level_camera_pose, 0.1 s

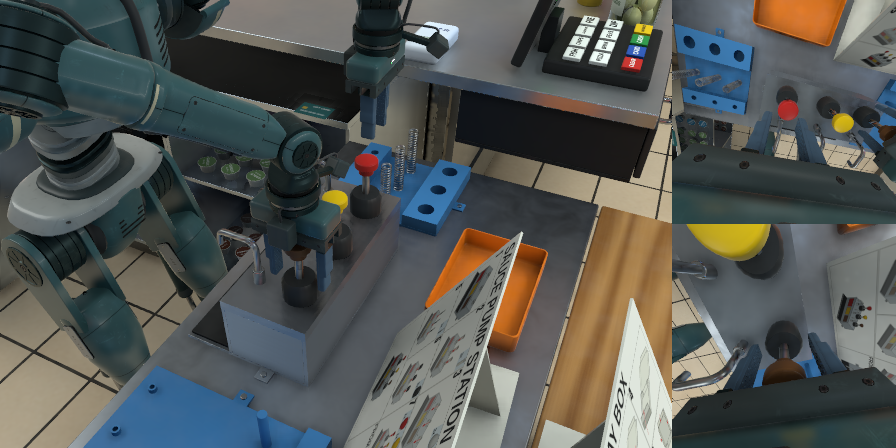R -59 600 626, 1 100 -2, 89 -1 -46, 66. L 51 483 827, -1 100 0, -43 -1 -90, 34. Base. Camera 1567, -1 63 77, 100 1 0
R485650406501600498589499454066 L513621457499600500457499410034 B500500500

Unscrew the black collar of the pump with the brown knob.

R485653406501600498588499452066
